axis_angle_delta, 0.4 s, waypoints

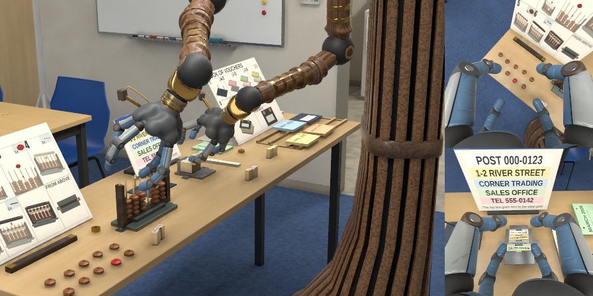R 530 -153 95, 68 -33 -66, -72 -44 -53, 78, tips 0 -48 178, 46 0 178, 2 50 178, -50 -1 178. L 585 514 240, 56 13 -82, 72 -56 41, 106, tips 0 63 179, 63 0 179, 0 -63 179, -63 0 179. Base. Camera 189 2066 772, 10 -95 -29, -99 -11 -1

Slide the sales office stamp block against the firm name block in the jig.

right position: -0.1 -0.1 -1.7; rotation: 0.12 -0.02 0.99 0.3; gripper: 7.6; thumb: 0.0 0.0 0.0; index: 0.0 0.0 0.1; middle: -0.2 -0.2 0.0; ring: 0.2 0.1 0.0
left position: 0.0 0.0 0.0; rotation: 0.65 -0.76 -0.01 0.5; thumb: 0.0 0.0 0.0; index: 0.0 0.0 0.0; middle: 0.0 -0.1 0.0; ring: 0.0 0.0 0.0
base: 0.0 0.0 0.0
